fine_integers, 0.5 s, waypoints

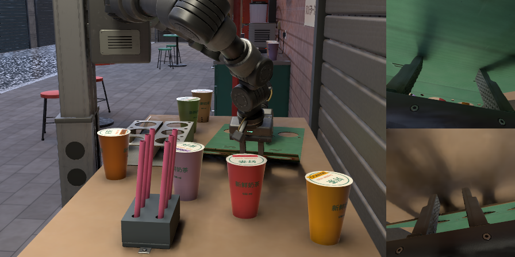R 408 -351 78, 13 37 -92, -94 33 0, 35. L 500 44 18, -21 -61 -76, 94 -33 0, 80. Base. Camera 144 -1583 469, 8 97 -24, 100 -8 0
40772,-35115,7801,-16125,22831,3315,3485,50016,4386,1841,21444,15131,-7845,7997,0,0,0

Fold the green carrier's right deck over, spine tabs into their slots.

42660,-27631,16114,-16553,18384,4418,3482,49904,4435,1029,21514,15158,-7733,8000,-4,0,2
